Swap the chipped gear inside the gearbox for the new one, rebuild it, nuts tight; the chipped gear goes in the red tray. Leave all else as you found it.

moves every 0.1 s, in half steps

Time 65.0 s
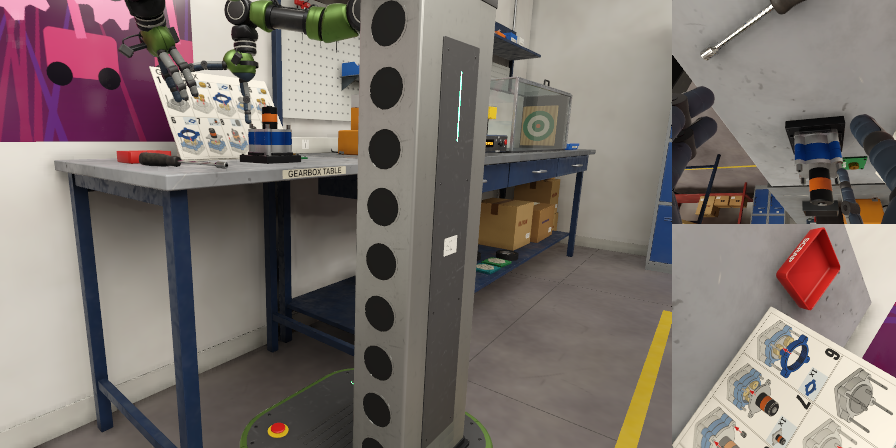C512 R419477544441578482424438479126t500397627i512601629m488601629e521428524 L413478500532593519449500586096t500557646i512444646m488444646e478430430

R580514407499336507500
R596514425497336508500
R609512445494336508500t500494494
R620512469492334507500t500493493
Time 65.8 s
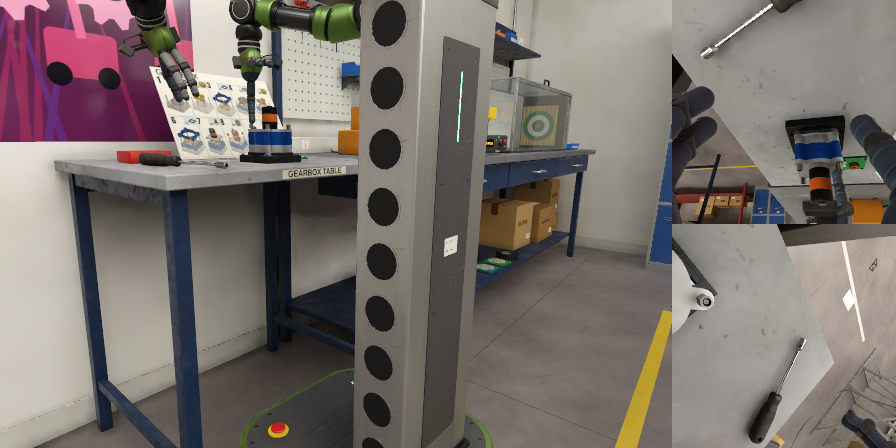C512 R453477531531579447538439430126t500401630i512601629m488601629e525429522 L413478500532593519449500586096t500557646i512444646m488444646e478430430

R566500556491386495500t500488489
R535488537t500489489
R511486516
Rt500497496
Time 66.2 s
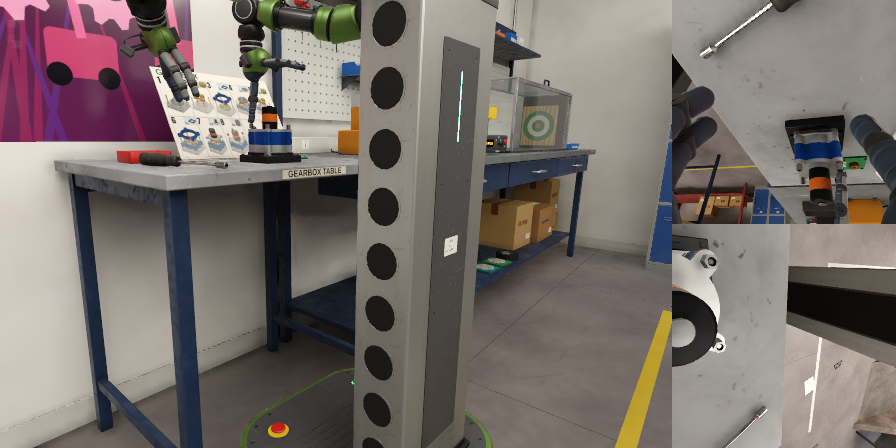C512 R462476538553578466565437457126t500392622i512601629m488601629e525429523 L413478500532593519449500586096t500557646i512444646m488444646e478430430

R502494501497496498500t500503502
Rt500504504
Rt500505505
hold
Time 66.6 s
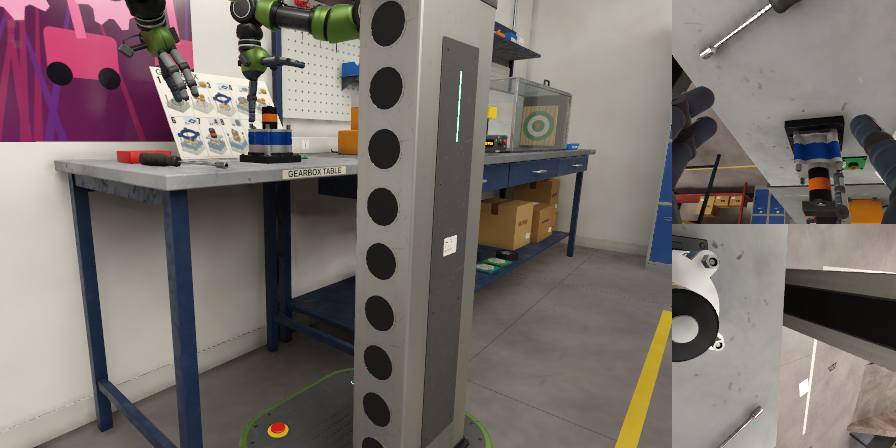C512 R462475538555577466565436459126t500396626i512601629m488601629e524429523 L413478500532593519449500586096t500557646i512444646m488444646e478430430

hold
R502500501
hold
R502500501
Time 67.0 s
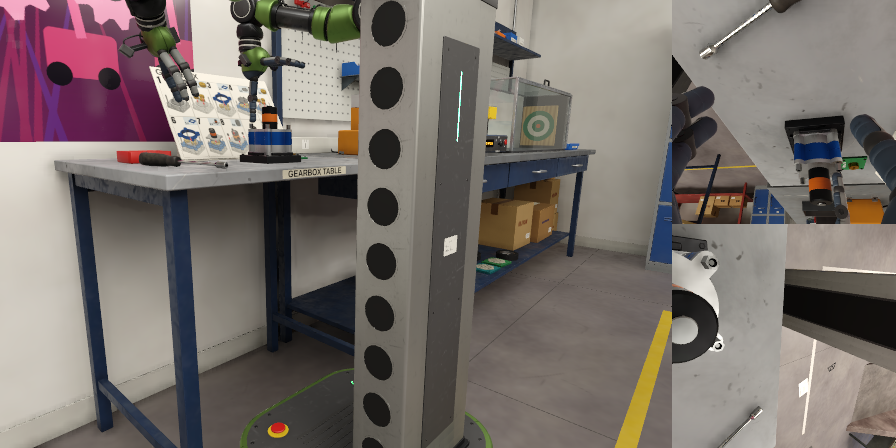C512 R462475539555576466565436459126t500397627i512601629m488601629e524429523 L413478500532593519449500586096t500557646i512444646m488444646e478430430

hold
hold
R478498470500550500500
R450498446500600500500
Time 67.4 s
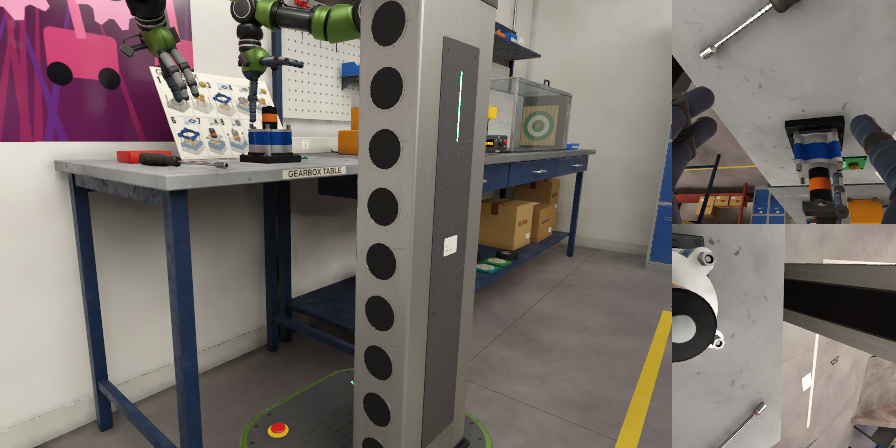C512 R460475537550576460560436452126t500397627i512601629m488601629e524429523 L413478500532593519449500586096t500557646i512444646m488444646e478430430

R419498435500642500500
R402498447500654500500
R389498470500658500500
R384498496500660500500
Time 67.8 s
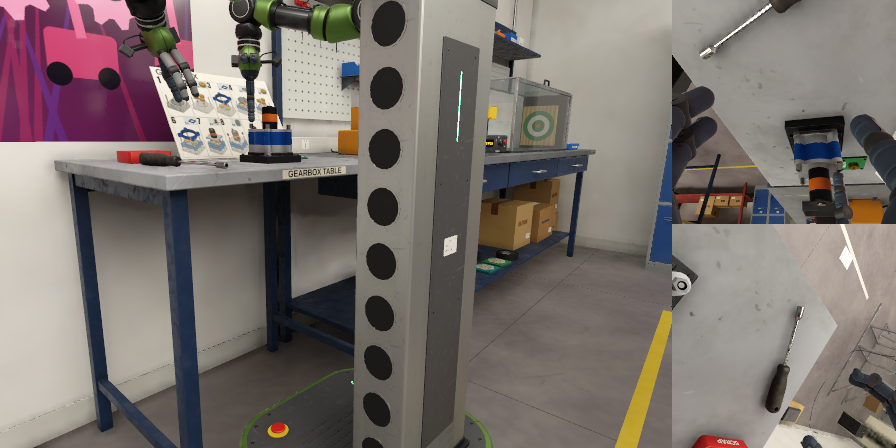C512 R443475528504577436503436424126t500397627i512601629m488601629e524429523 L413478500532593519449500586096t500557646i512444646m488444646e478430430

R384500522502662501500
R392500548502662501500
R408500570502660501500
R427498590500660503500
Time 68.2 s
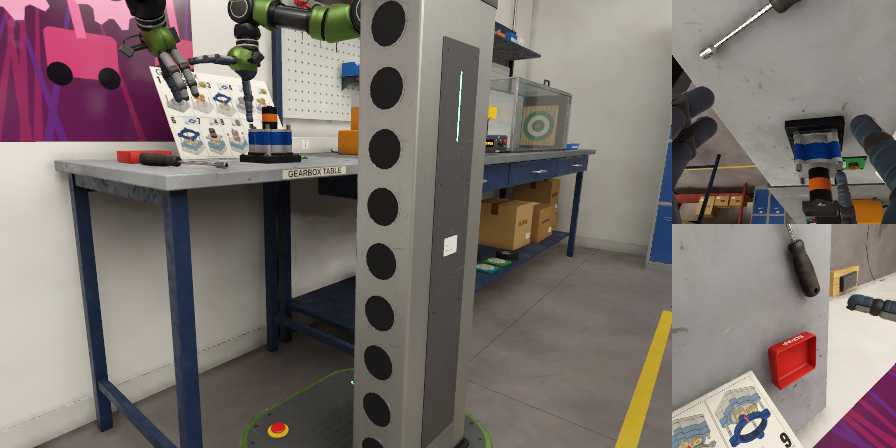C512 R425475536452577458442436450126t500397627i512601629m488601629e523429523 L413478500532593519449500586096t500557646i512444646m488444646e478430430

R449496605500660503500
R473498613502660501500
R498498617500660500500
R525500615500660500500
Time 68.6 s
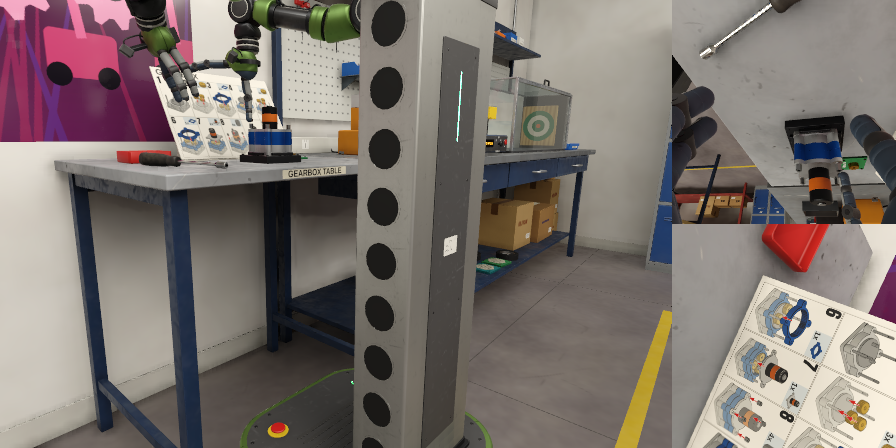C512 R419475555437577511424436514126t500397627i512601629m488601629e523429523 L413478500532593519449500586096t500557646i512444646m488444646e478430430

R551500608500662500500
R575500593500662500500
R592500574501660498500
R608498553501660498500
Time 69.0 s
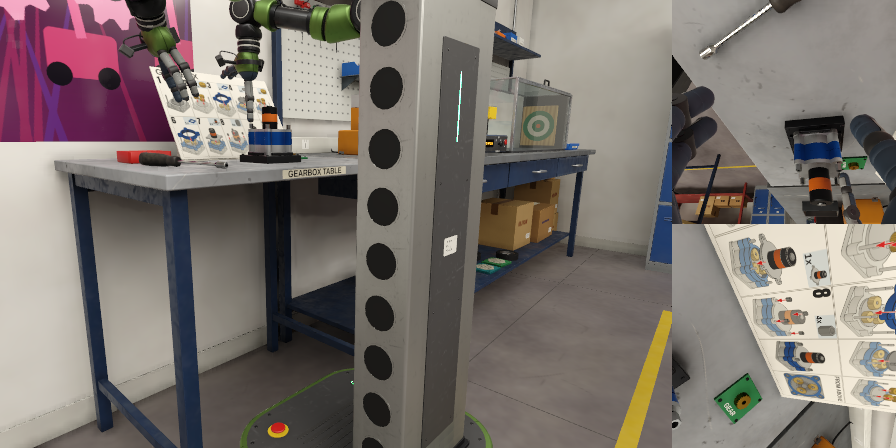C512 R431475571470577556464436568126t500397627i512601629m488601629e523429524 L413478500532593519449500586096t500557646i512444646m488444646e478430430

R616498529501660498500
R619498504501660498500
R617498477501660498500
R609498451501660498500
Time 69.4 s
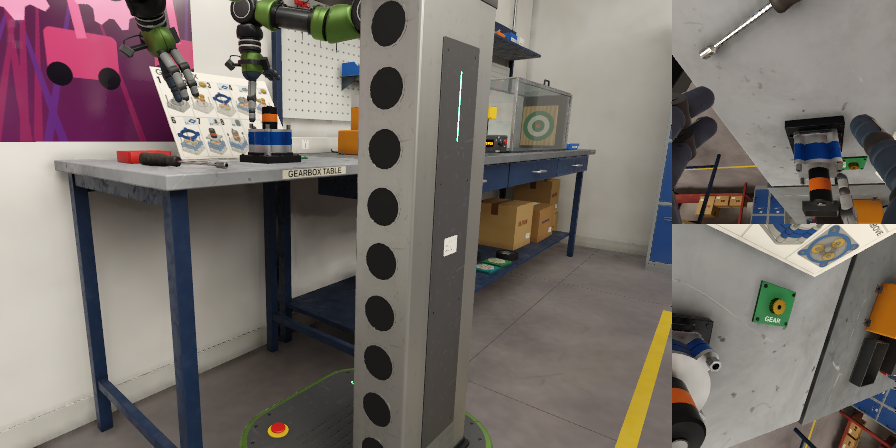C512 R451475572525577559530436571126t500397627i512601629m488601629e524429523 L413478500532593519449500586096t500557646i512444646m488444646e478430430

R598500426500662500500
R580500407500662500500
R558500396500660500500
R533502392500652500500
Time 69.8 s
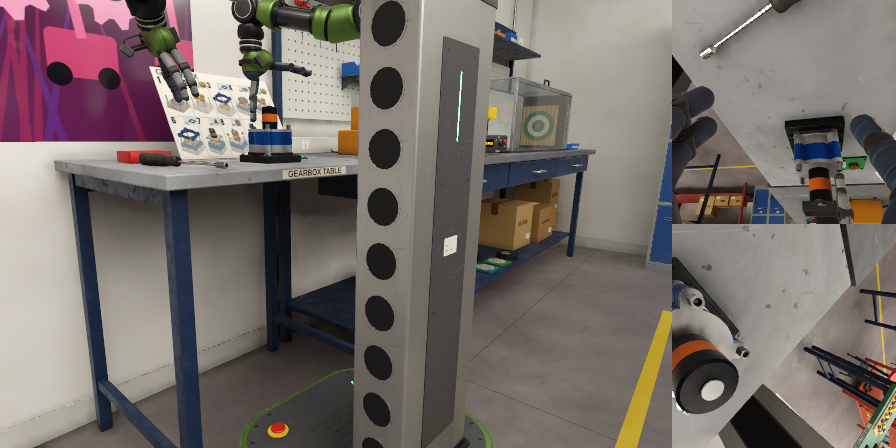C512 R465475557561577517574436521126t500397627i512601629m488601629e525429523 L413478500532593519449500586096t500557646i512444646m488444646e478430430

R514512420498610499500
R503522460498554499500
R500522520498474499500
R495516565501410498500
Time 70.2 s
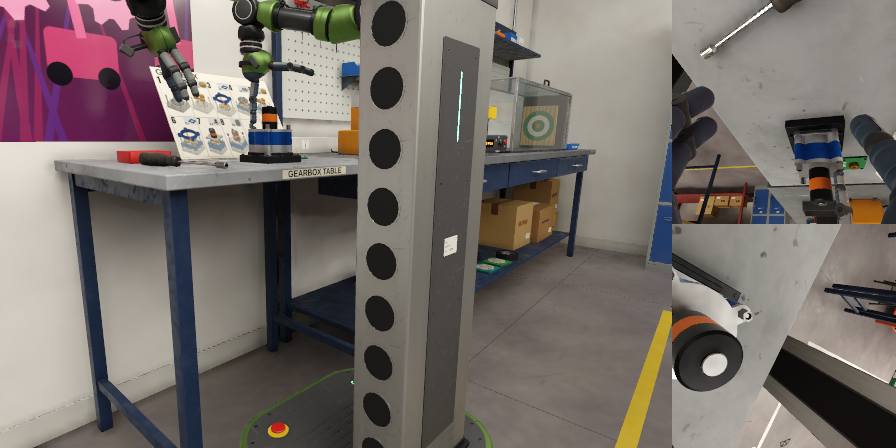C512 R465476551562578501578438502126t500398628i512601629m488601629e525429523 L413478500532593519449500586096t500557646i512444646m488444646e478429430

R478516597501364496500
R456514603502346494500
R431512596503338492500t500498497
R413510577506338492500
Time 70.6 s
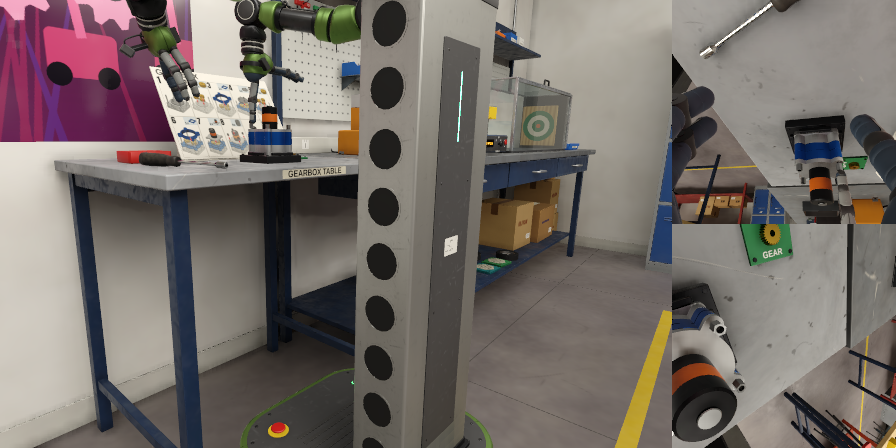C512 R457477568539579547553439559126t500398628i512601629m488601629e525429523 L413478500532593519449500586096t500557646i512444646m488444646e478430430

R397512554506338492500
R388512530508338493500
R385512505509338495500t500495495
R386512480510338497500
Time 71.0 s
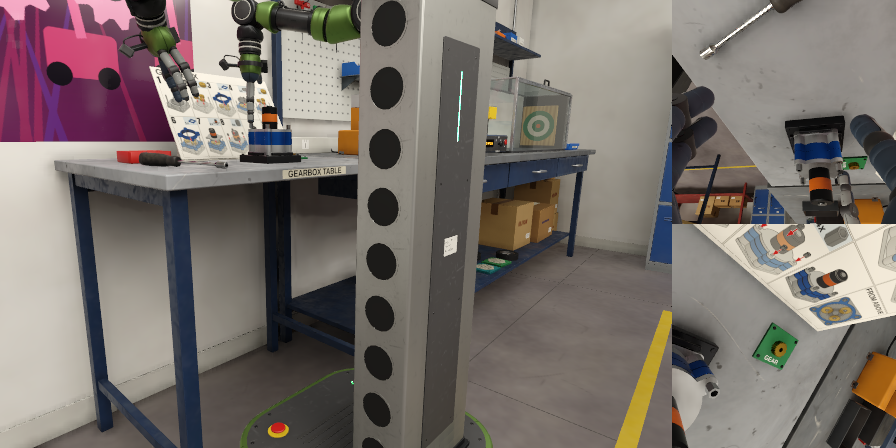C512 R438477573488579560487439578126t500400629i512601629m488601629e523429524 L413478500532593519449500586096t500557646i512444646m488444646e478430430

R396512455510338500500t500493494
R409512432510338503500
R427512411509338505500t500493494
R452512392509336505500
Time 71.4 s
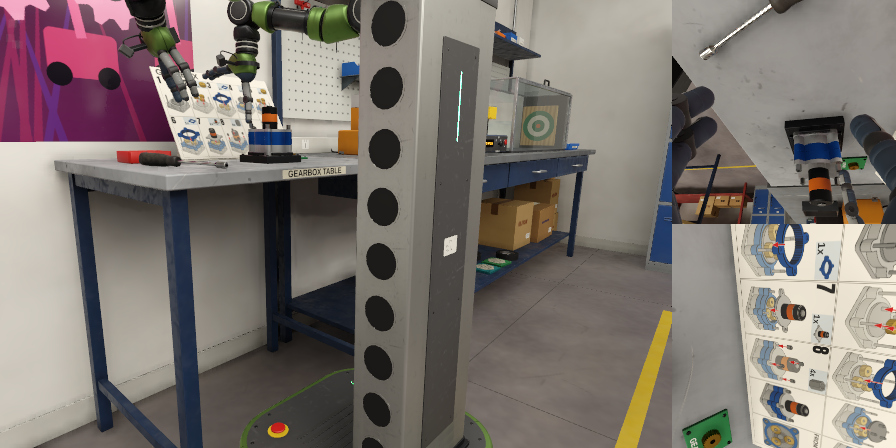C512 R421476562445578529432438539126t500396626i512601629m488601629e521428524 L413478500532593519449500586096t500557646i512444646m488444646e478430430

R478514382506336505500
R505512380505336506500
R532514383502336507500
R558514393502336507500
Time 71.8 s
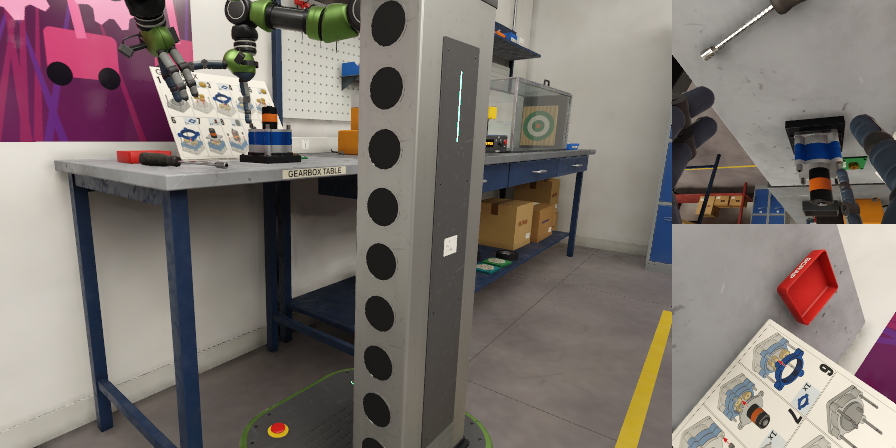C512 R420476541443578475427438472126t500397627i512601629m488601629e521428524 L413478500532593519449500586096t500557646i512444646m488444646e478430430

R580514407499336507500
R600514426498334506500t500496495
R615514450495334506500t500496495
R621514475494334505500
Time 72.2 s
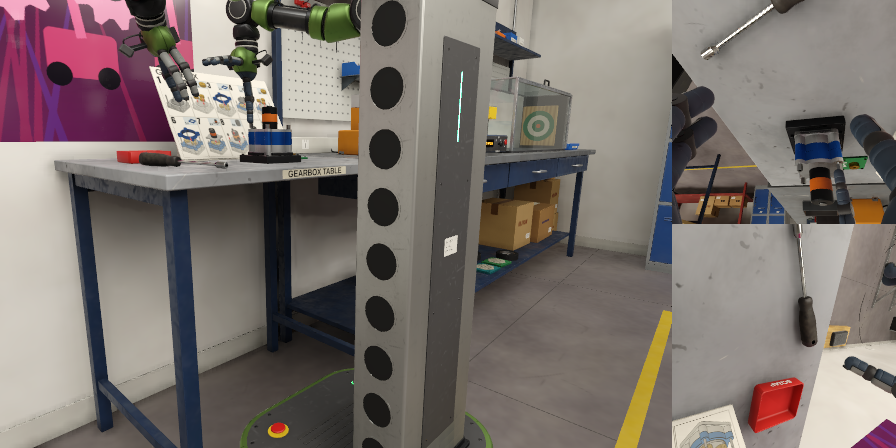C512 R436476528484579440477438425126t500399628i512601629m488601629e522429523 L413478500532593519449500586096t500557646i512444646m488444646e478430430

R624514500492334504500t500494494
R621514523490336503500t500493492
R613512550490336500500t500492491
R598512566491344498500t500491491
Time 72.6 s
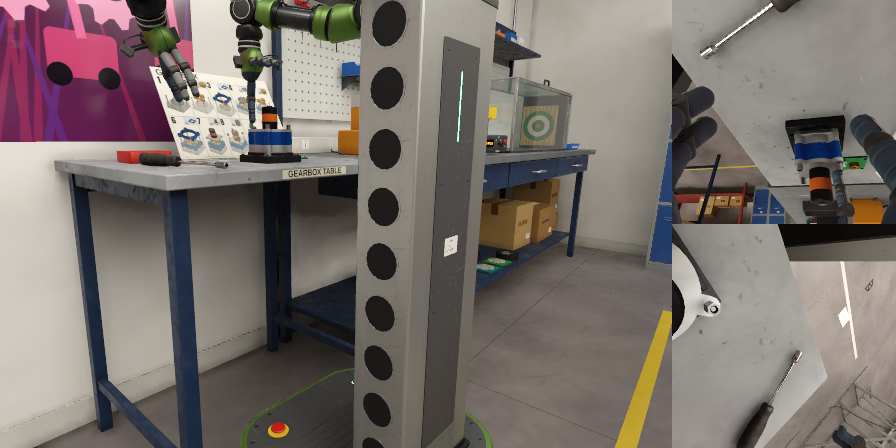C512 R455477532536579451545439435126t500403631i512601629m488601629e524429523 L413478500532593519449500586096t500557646i512444646m488444646e478430430

R567500554491386495500t500488489
R540488533491434495500t500487488
R516486515492474494500t500487488
R505488506t500492491
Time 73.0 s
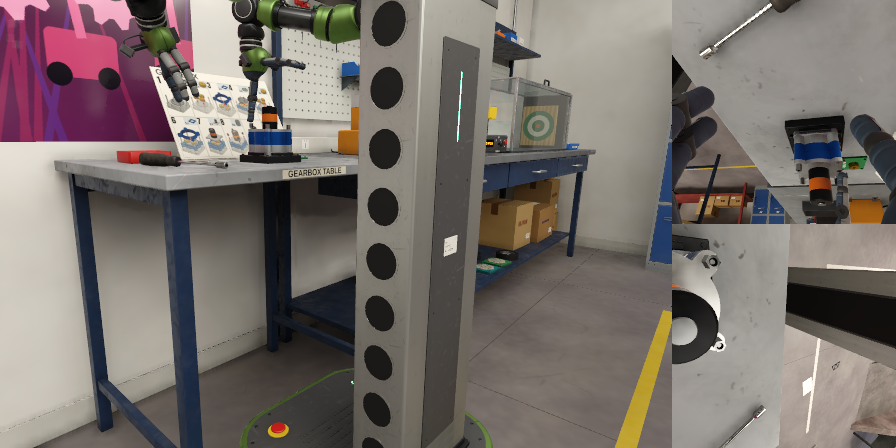C512 R462475539553577466565437458126t500390619i512601629m488601629e525429523 L413478500532593519449500586096t500557646i512444646m488444646e478430430

Rt500503503
Rt500506506
R504498498
Rt500504503
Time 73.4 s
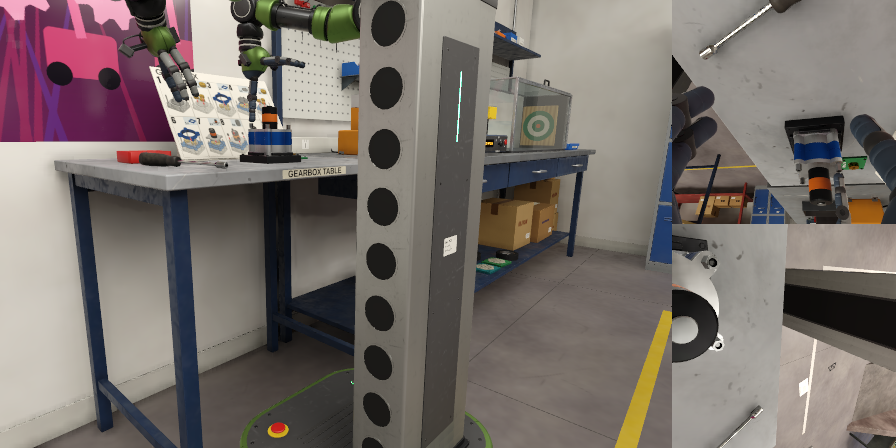C512 R462475539554577466565436459126t500396626i512601629m488601629e524429523 L413478500532593519449500586096t500557646i512444646m488444646e478430430

hold
R498500496500508500500
R481500472500546500500
R454498449500592500500
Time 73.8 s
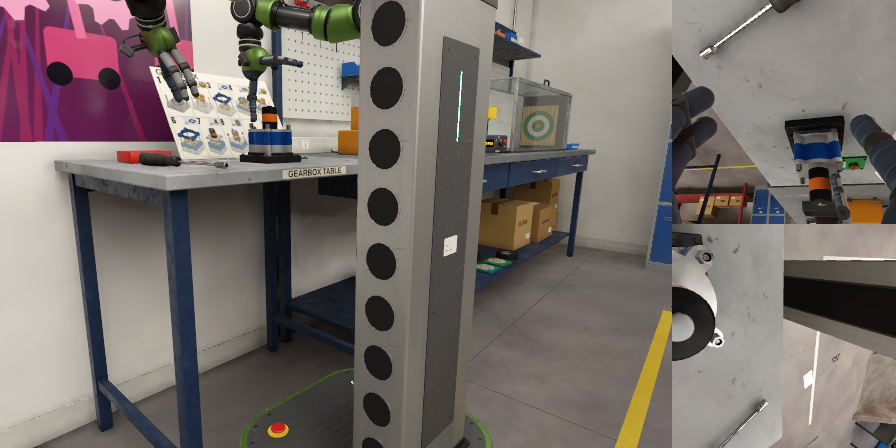C512 R460475536550577459559436452126t500400629i512601629m488601629e524429523 L413478500532593519449500586096t500557646i512444646m488444646e478430430

R428498439500628500500
R408498449500644500500t500497498
R398500469500648500500
R392500489500650500500
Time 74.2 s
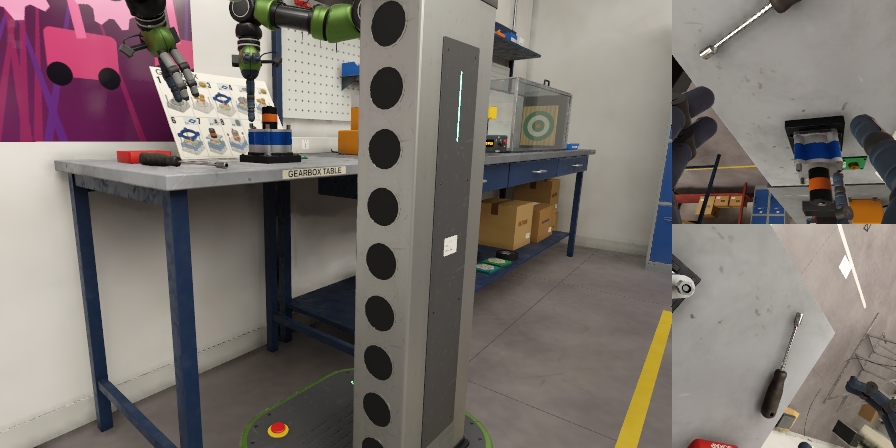C512 R445475528507577436508436424126t500397627i512601629m488601629e524429523 L413478500532593519449500586096t500557646i512444646m488444646e478430430

R392500512500650500500
R397498534500650503500
R407498557500650503500
R421498576502650501500
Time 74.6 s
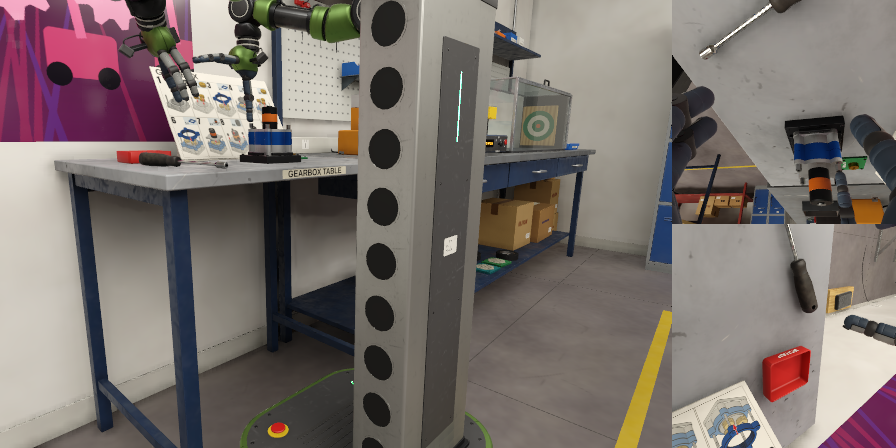C512 R427475534457577452449436443126t500397627i512601629m488601629e523429523 L413478500532593519449500586096t500557646i512444646m488444646e478430430

R439498589500650500500
R457498601500650500500
R481500609500652500500
R503502606502644501500
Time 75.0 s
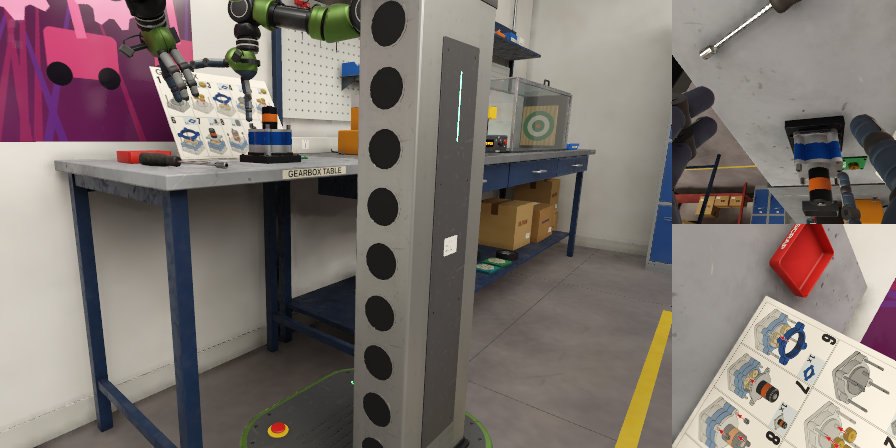C512 R419475551436577500423436501126t500397627i512601629m488601629e522429524 L413478500532593519449500586096t500557646i512444646m488444646e478430430

R512512575502604501500
R511522534502550501500
R499522482500476500500
R495518435500414500500
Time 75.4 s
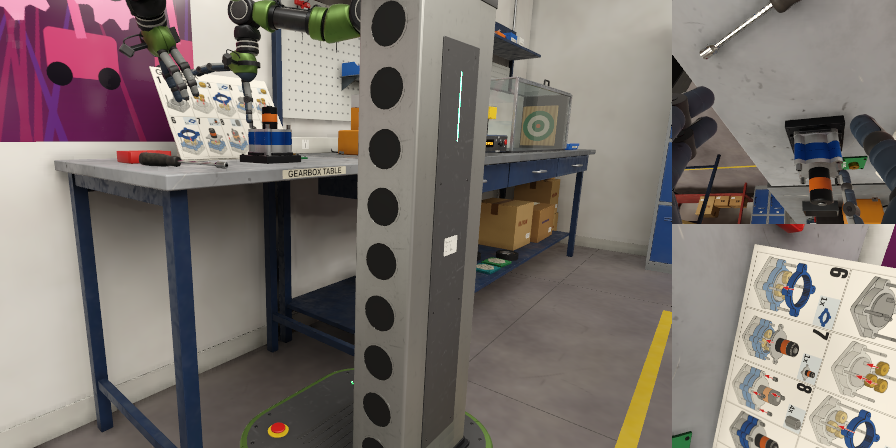C512 R420476557439578515425437519126t500397627i512601629m488601629e522429524 L413478500532593519449500586096t500557646i512444646m488444646e478429430

R502516403500372503500
R521514392499354504500
R541514395498350506500
R565514403498348506500
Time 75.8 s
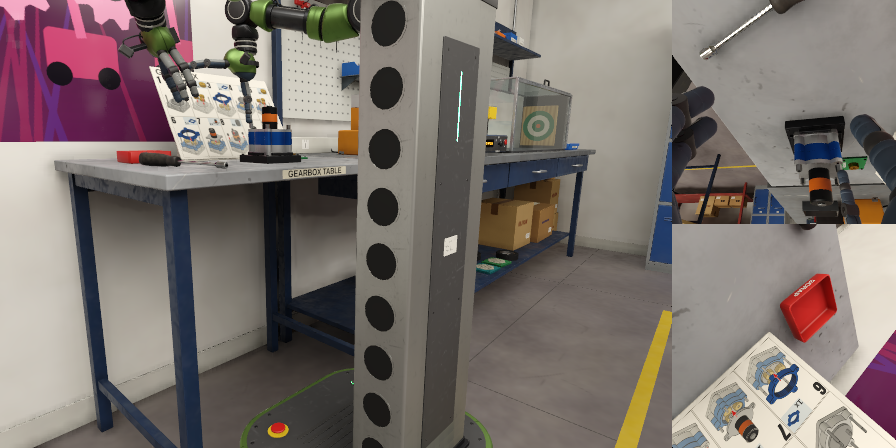C512 R422476539447579468432438461126t500397627i512601629m488601629e521428524 L413478500532593519449500586096t500557646i512444646m488444646e478430430

R584512418497348508500t500500499
R600514433495346506500
R610512456492346504500
R617512477490346503500t500497497
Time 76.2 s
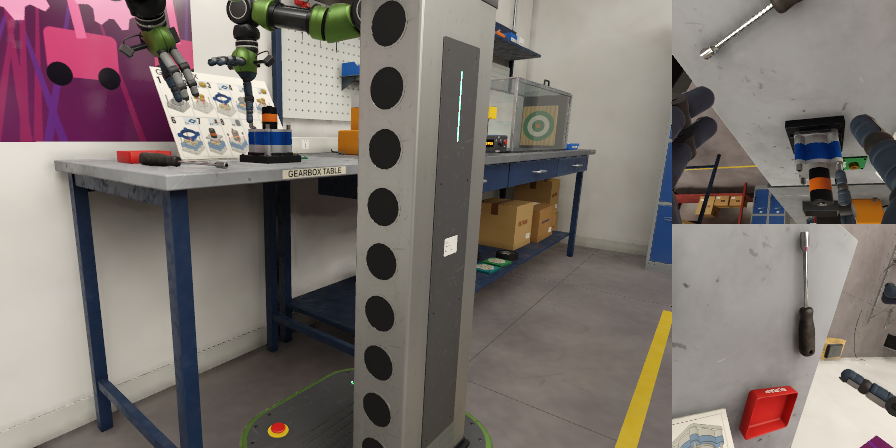C512 R437476529489579440484439422126t500400629i512601629m488601629e523429523 L413478500532593519449500586096t500557646i512444646m488444646e478430430

R617512499490348500500
R617512522490348500500t500495496
R608512546490348497500t500495495
R595510564491356495500t500495495
